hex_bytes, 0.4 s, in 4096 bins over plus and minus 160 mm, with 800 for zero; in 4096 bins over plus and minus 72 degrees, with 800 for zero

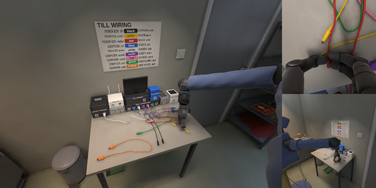R 327 694 637, 12 99 -3, 17 1 99, 2, tips 0 -14 158, 15 7 160, -15 13 161. Base. Head -17 32. Camera 1500, 0 54 84, 100 0 0

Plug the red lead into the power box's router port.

83C7985847E47EB75CFF480081F7EF8007E67F38007E47EE800800800800800
